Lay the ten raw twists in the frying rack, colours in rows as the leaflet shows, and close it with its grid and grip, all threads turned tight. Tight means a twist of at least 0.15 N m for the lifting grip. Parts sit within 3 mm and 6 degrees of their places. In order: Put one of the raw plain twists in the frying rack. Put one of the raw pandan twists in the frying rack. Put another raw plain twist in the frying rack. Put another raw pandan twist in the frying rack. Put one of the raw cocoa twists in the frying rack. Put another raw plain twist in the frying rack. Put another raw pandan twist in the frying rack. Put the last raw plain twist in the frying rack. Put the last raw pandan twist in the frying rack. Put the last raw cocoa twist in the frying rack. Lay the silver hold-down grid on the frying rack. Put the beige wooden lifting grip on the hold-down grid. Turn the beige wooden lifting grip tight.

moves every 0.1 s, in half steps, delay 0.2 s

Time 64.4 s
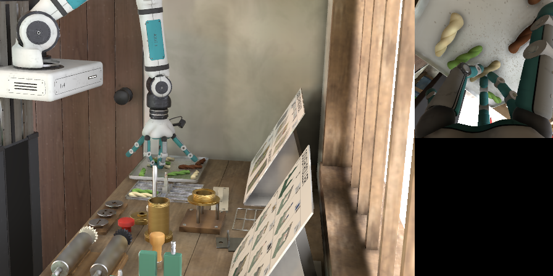C514 R465644758500600500481500402013t500486647i610464632m509512647r491512647l390464632e443482751

R497478499t500506497i497501502l501500500
R497466499
R497460499
R497472499t500505498i496501503r502496497l505502503
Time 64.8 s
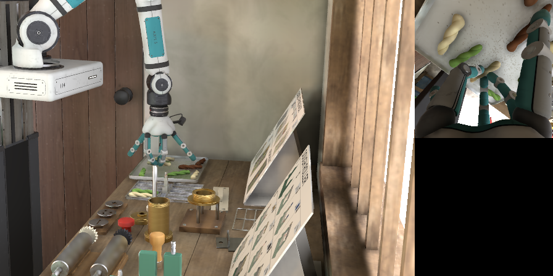C514 R465641758500600500481500402011t500488647i605466636m508512647r492512647l396466637e441481751

R499490498i494502504
hold
Rm498496498r502496498l503501502
R496496498i498501501
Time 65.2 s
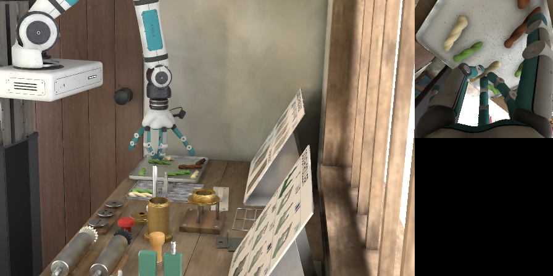C514 R465637758500600500481500402011t500487647i601467639m508512647r492511646l400467639e437476750

R496482493
R496468486
R497468476
R497476469500496500500
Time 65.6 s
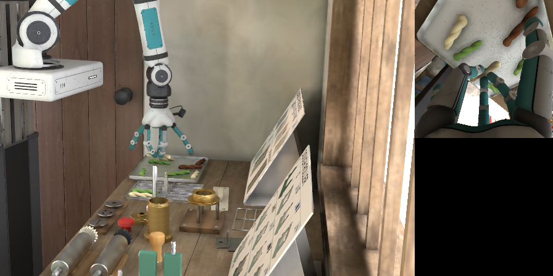C514 R465634757500600500481500402011t500487647i598468640m508512647r492511646l402468640e436475749

R496482467500480500500
R493488466500464500500
R493492466500450500500
R496494467500442500500
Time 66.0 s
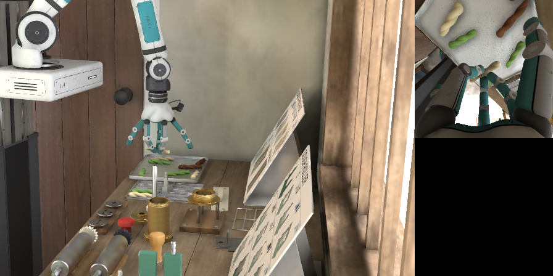C514 R464630750500600500491500400011t500487647i598469641m508512647r492511646l402468640e432471744

R495496465500438500500
R494496464500438500500m499495498r501496498
R495496465499438498500
R495498465499438498500
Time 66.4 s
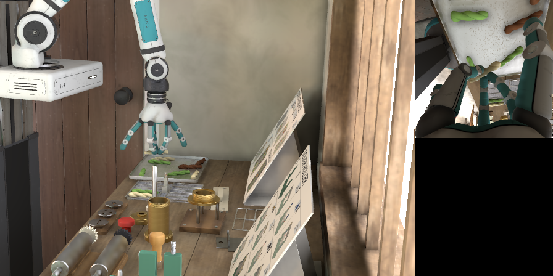C514 R463629743500600500535500406011t500487647i598469641m508512647r492511646l402468640e432470739

R495500465498438501500
R495500465498438501500
R495498465500438500500
R495498465500436500500
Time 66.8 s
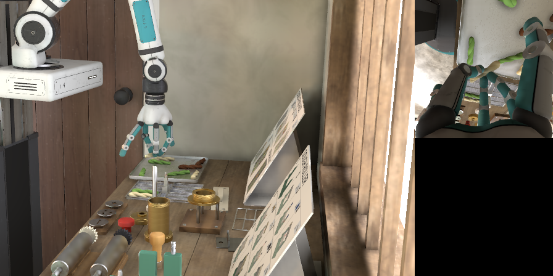C514 R463629735500600500574500433011t500487647i598469641m508511647r492511646l402468640e432469735

R495498465500436500500
R495498465500438500500
R495498465500438500500
R495498465499438498500
